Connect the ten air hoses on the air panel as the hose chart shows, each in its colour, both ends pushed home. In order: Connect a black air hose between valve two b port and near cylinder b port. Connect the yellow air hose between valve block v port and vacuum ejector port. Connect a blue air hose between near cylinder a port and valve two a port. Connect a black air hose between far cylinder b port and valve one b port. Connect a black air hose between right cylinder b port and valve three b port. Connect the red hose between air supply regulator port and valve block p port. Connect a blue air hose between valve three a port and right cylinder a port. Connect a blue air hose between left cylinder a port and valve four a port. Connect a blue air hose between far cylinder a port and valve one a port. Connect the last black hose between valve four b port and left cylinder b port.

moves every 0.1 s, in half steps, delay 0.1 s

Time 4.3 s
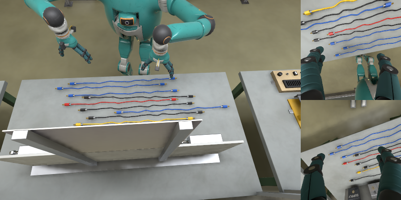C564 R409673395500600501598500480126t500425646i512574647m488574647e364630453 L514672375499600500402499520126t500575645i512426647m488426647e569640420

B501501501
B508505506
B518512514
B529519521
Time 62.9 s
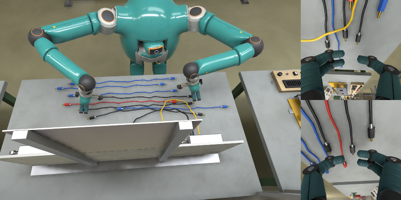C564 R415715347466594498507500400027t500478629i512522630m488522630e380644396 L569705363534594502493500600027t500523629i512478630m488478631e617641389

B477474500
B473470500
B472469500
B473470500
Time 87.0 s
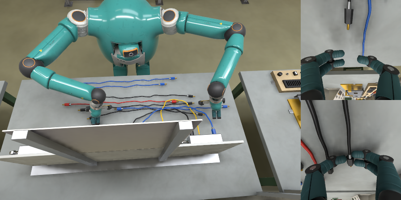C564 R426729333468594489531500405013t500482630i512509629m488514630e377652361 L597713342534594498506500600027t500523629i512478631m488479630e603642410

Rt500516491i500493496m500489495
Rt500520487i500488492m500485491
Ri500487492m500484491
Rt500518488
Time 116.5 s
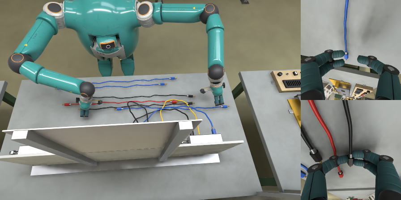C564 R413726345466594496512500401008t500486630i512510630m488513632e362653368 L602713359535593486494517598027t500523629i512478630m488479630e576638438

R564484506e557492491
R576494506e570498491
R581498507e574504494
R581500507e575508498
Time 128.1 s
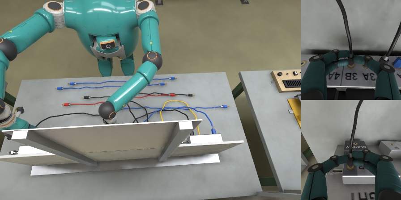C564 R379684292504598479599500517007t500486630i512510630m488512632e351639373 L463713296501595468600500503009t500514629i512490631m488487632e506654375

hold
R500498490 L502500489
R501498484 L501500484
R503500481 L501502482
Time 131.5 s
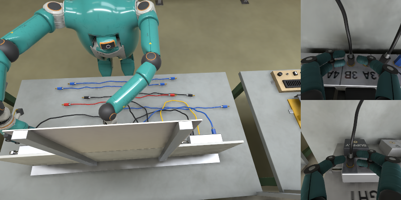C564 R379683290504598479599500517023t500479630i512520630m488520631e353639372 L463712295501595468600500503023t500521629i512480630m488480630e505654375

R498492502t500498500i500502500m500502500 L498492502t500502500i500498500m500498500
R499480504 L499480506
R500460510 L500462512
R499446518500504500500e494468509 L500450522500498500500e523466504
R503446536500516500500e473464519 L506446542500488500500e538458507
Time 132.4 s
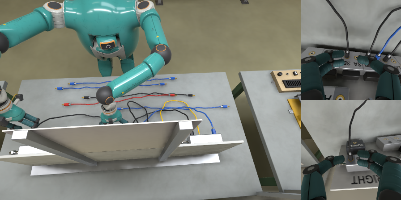C564 R380671300499597477600501499027t500478630i512522631m488522631e345631378 L465698308506594467598500518027t500523629i512478630m488479630e517644377

R507528550498538500500 L517476572502464500500
R509532549500538500500 L521478569502464500500
R509534549500538502500 L527480566502462500500e525474514
R509536547498536502500 L532484561502462500500
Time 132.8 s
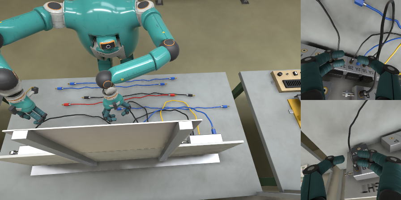C564 R381676312491597476595502470027t500478630i512522631m488522631e338632381 L470693323514594470590500544027t500523629i512478630m488479630e524640380

R507538548498536500500 L537486558502464498500
R507542548498538500500e491502506 L545492555502464498500
R509542547500538502500 L552492547500464500500
R509540547500538502500 L559496542500464500500
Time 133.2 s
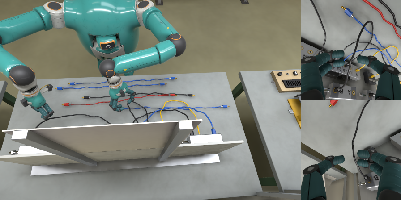C564 R383684322483596478584502445027t500478630i512522631m488522631e335633383 L478690337523594475574500567027t500523629i512478630m488479630e531636384

R509542547498538500500 L562500539502464500500
R508540545498536500500 L564500537502464500500
R506540546498536502500 L564502537502464500500
R508544543498538502500 L560512536500464500500
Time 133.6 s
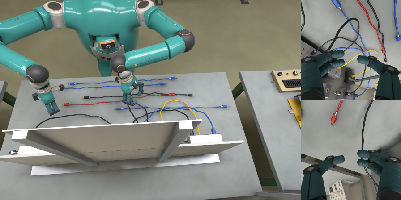C564 R384693333476595482565502424027t500478630i512522631m488522631e335635383 L491689346528594482553500585027t500523629i512478630m488479630e541635389

R508544541498538500500 L555520535500464500500
R508544541498536500500 L551526535502464498500
R507546539500536502500e508512490 L547534536502464498500e529506523
R507546537500538502500 L541544535500464500500
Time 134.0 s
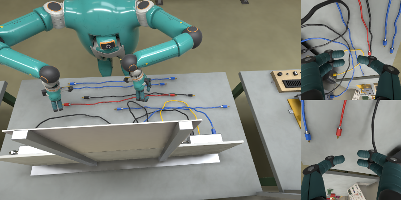C564 R386703342470595488542501409027t500478630i512522631m488522631e335639381 L504693354532594491528500596027t500523629i512478630m488479630e550636396

R507542535498536500500 L537548534500464500500
R506538531498530500500 L532554533500464500500
R502532524498524502500 L526556532500466500500
R501522516500516502500 L521550527500472500500
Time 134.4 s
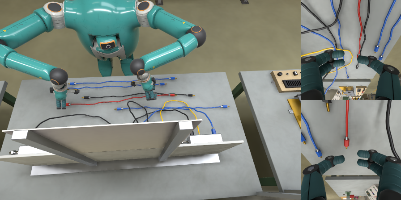C564 R387712350467594495517500401027t500478630i512522631m488522631e337642379 L512703362534594500501500600027t500523629i512478630m488479630e555640400

R502514510500510500500 L518540521500478500500
L513528516500484500500
L506516509500490500500
L503508504
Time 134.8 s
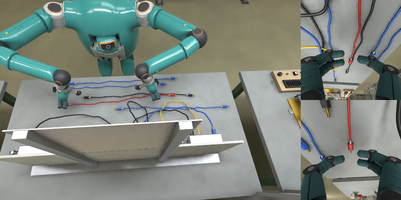C564 R387715353466594497508500400027t500478630i512522631m488522631e338644379 L516712367534594505483500599027t500523629i512478630m488479630e558644402

hold
hold
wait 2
R500508500
R500516500
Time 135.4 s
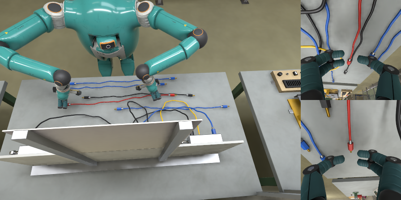C564 R387715353466594497508500400027t500478630i512522631m488522631e338644379 L516713367533594506482500598027t500523629i512478630m488479630e559644402

R500532500
R500544500
R498548500
R500542500
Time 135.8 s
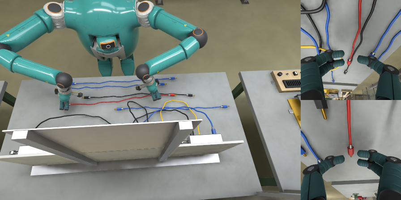C564 R387722353466594497508500400027t500478630i512522631m488522631e338648378 L516713367533594506482500598027t500523629i512478630m488479630e559644402

R500530500
R500520500
hold
Ri500500501
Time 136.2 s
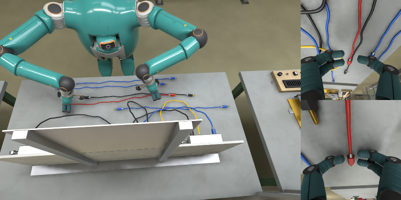C564 R387728353466594497508500400027t500478630i512521630m488522631e339651377 L516713367533594506482500598027t500523629i512478630m488479630e559644402

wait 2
Rt500505500i500496501m500495500
hold
Rm500495500
Rt500503500i500496501m500495500
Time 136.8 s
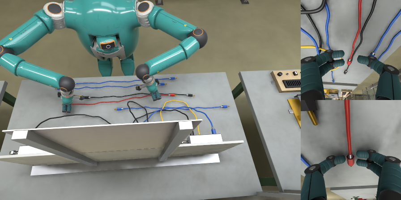C564 R387729353466594497508500400020t500481630i512519629m488518631e339652377 L516714367533594506482500598027t500523629i512478630m488479630e559644402

Rt500503500m500495500
Rt500503500i500496502m500495500
Rt500503500i500497502m500495500
Rt500498499i500496501m500500499
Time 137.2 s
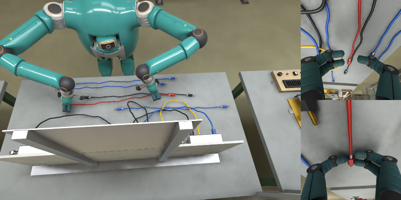C564 R387729353466594497508500400013t500484630i512514629m488514631e339652377 L516713367533594506482500598027t500523629i512478630m488479630e559644402

Rt500498499i500496501
Rt500501499i500501501m500498499
Rt500509496i500497498m500493497
Rt500515492i500492495m500487494
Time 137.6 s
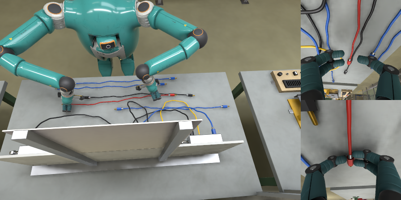C564 R387729353466594497508500400012t500483629i512511629m488513630e339652377 L516713367533594506482500598027t500523629i512478630m488479630e559644402

Rt500519488i500487493m500483491
Rm500483490
Ri500487493
Rt500519487i500487493m500482490
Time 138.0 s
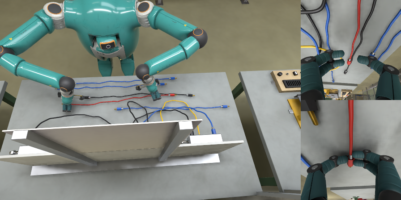C564 R387729353466594497508500400008t500486629i512510629m488512631e339652377 L516713367533594506482500598027t500523629i512478630m488479630e559644402

hold
hold
R498494500
R498484498
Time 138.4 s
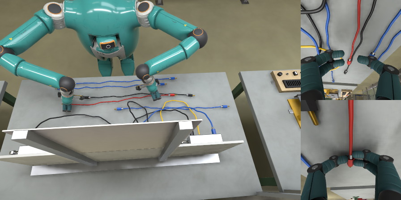C564 R387729353466594497508500400008t500486630i512510629m488512631e339652377 L516713367533594506482500598027t500523629i512478630m488479630e559644402

R495466497t500518487i500487493m500483490e497474505
R493450497t500515490i500490495m500485492
R491434496t500515491m500486493
R484430491
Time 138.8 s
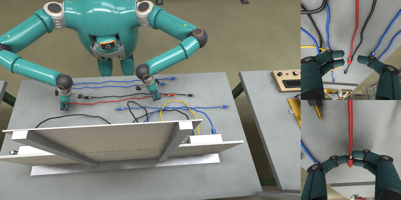C564 R386722352466594497508500400008t500486630i512510630m488512631e338647378 L516713367533594506482500598027t500523629i512478630m488479630e559644403

R465450478
R445482467
R436496463
R438498463
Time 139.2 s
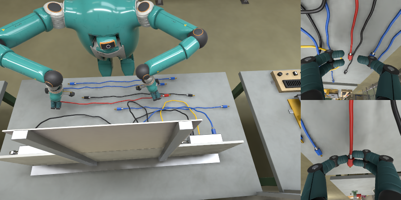C564 R379712348466594497508500400008t500486630i512510630m488512632e333642382 L516713367533594506482500598027t500523629i512478630m488479630e559644403

R445500465
R452502470
R463500478
R477498488
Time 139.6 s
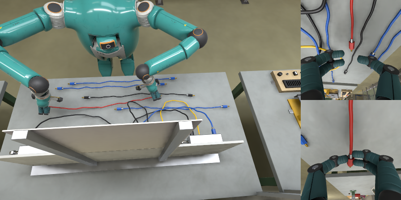C564 R367712341466594498508500400008t500486630i512510630m488512632e328642386 L516713367533594506482500598027t500523629i512478630m488479630e559644403

R491500496
hold
hold
L496508499
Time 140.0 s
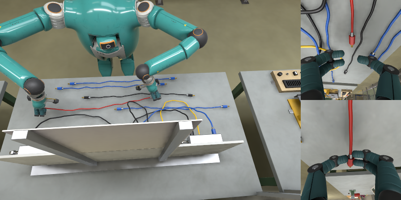C564 R364712339466594497508500400008t500486630i512510630m488512632e327642387 L516713367533594506482500598027t500523629i512478630m488479630e559644403

L492516499500498500500
L486532501500494500500
L480544500500494500500
L484550499500496500500
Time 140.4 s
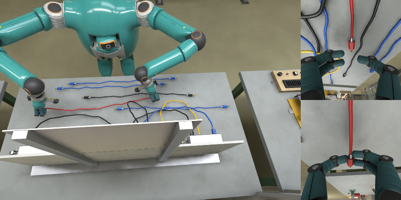C564 R364712339466594497508500400008t500486630i512510630m488512632e327642387 L514719367533594507479500598027t500523629i512478630m488479630e557646401

L490546500500498500500e487520486
L496534501500498500500
L500520500
hold
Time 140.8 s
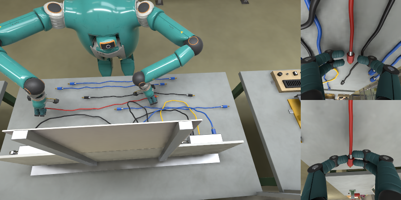C564 R364711339466594497508500400008t500486630i512510630m488512632e327642387 L512727367534594508477500597027t500523629i512478630m488479630e555651398

L500506500
Lt500500501
Li500500501
hold
L498502498t500500502
L496500499
L496502499
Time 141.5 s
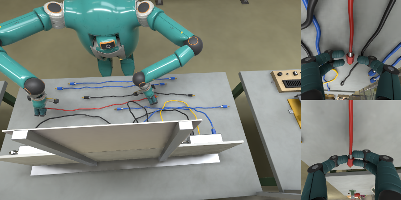C564 R364712339466594497508500400008t500486630i512510630m488512632e327642387 L512727367533594508477500597027t500523629i512478630m488479630e555651398

L494504499
hold
L498506498
hold
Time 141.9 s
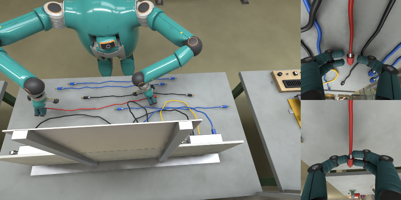C564 R364712339466594497508500400008t500486630i512510630m488512632e327642387 L511727367533594508477500597026t500522629i512478631m488479630e554652397

hold
Lt500497501i500504500m500504500
Lt500496500i500505500m500505500
Lt500499500i500505500
L500506500t500502500i500505500m500505500
L500506500i500505500m500505500
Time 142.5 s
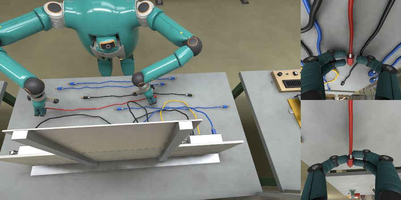C564 R364712339466594497508500400008t500486630i512510630m488512632e327642387 L511727367533594508477500597020t500520629i512483630m488483630e554652397

Li500505500m500505500
Li500504500m500505500
Li500504500m500505500
Li500504500m500505500
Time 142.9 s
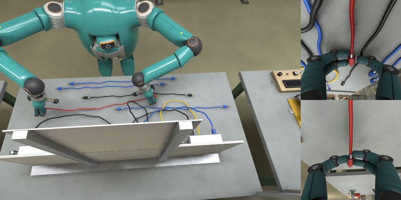C564 R364712339466594497508500400008t500486630i512510630m488512632e327642387 L511727367533594508477500597016t500521628i512488630m488488630e554652397

Li500504501m500505500
Li500504501m500505500
Li500504501m500500499
Li500505500m500499499
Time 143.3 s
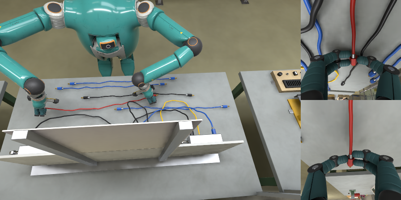C564 R364712339466594497508500400008t500486630i512510630m488512632e327642387 L511727367533594507477500597012t500522628i512493630m488493631e554652397

Lt500497501i500499500m500502499
Lt500490497i500504497m500508497
Lt500483493i500510494m500513493
Lt500479488i500515490m500518488
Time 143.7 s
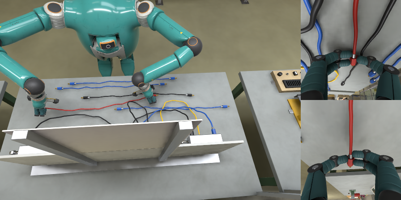C564 R364712339466594497508500400008t500486630i512510630m488512632e327642387 L511727367533594507477500597010t500520629i512495630m488492631e554652397

Lt500479488m500519488
Lt500478487m500520488
Li500514490
hold
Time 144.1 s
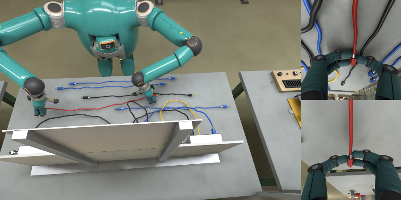C564 R364712339466594497508500400008t500486630i512510630m488512632e327642387 L511727367533594508477500597009t500520630i512496630m488491632e554652397

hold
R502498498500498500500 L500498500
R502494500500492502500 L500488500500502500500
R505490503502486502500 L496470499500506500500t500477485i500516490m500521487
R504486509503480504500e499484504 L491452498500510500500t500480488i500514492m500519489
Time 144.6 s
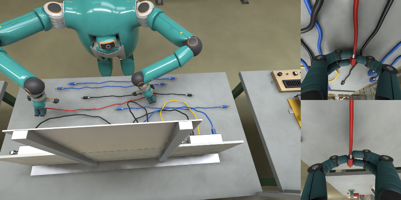C564 R364711339466594497511500401008t500486630i512510630m488512632e327642387 L511726367533594508478500598008t500519631i512496630m488492632e554651397

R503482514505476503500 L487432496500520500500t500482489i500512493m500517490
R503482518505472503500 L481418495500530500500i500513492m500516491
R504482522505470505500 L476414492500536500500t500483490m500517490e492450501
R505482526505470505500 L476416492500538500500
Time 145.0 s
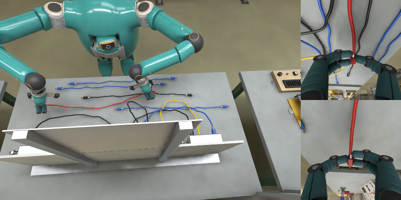C564 R365707341465593493528504404008t500486630i512510630m488512632e326639389 L508712366534594502492500600006t500518630i512496632m488493633e554645397

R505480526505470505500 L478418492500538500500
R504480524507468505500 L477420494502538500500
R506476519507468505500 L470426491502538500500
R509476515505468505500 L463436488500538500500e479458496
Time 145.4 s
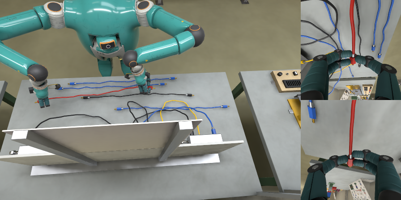C564 R366703347463592488550509414008t500486630i512510630m488512632e324637392 L503694364533594493521500598006t500518631i512495632m488493634e552635398

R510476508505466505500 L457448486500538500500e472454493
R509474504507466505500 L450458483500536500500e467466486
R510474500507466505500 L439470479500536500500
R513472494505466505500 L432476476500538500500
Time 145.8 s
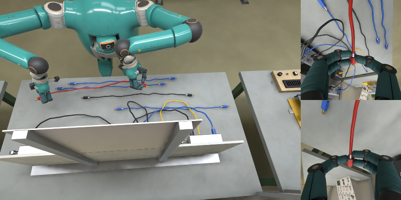C564 R368698349463592483569515430008t500486630i512510630m488512632e323634393 L493682361530594484548500588007t500518631i512495633m488493634e546627396

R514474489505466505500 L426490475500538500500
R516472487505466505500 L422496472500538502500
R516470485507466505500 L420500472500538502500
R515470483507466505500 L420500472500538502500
